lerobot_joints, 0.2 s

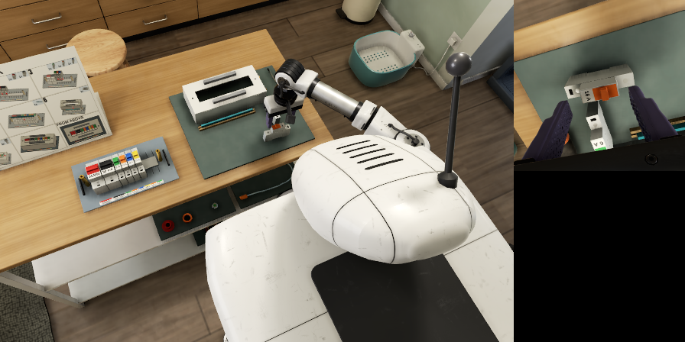R joints 83 90 -89 117 -89 91 -144, 639 -181 103, 0 0 -100, 4 100 0, 62. Torso joints 637. Base. Camera 74 230 1118, 38 -24 -89, -40 -91 8
{"j1.pos": 82.6, "j2.pos": 90.4, "j3.pos": -88.8, "j4.pos": 116.6, "j5.pos": -89.1, "j6.pos": 90.9, "j7.pos": -143.9, "grip.pos": 57, "t1.pos": 637.1, "forward.pos": 0.0, "left.pos": 0.0, "turn_left.pos": 0.0}

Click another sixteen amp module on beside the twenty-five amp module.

{"j1.pos": 82.5, "j2.pos": 88.5, "j3.pos": -91.2, "j4.pos": 116.5, "j5.pos": -92.0, "j6.pos": 89.6, "j7.pos": -143.3, "grip.pos": 57, "t1.pos": 636.3, "forward.pos": -0.1, "left.pos": 0.0, "turn_left.pos": 0.0}
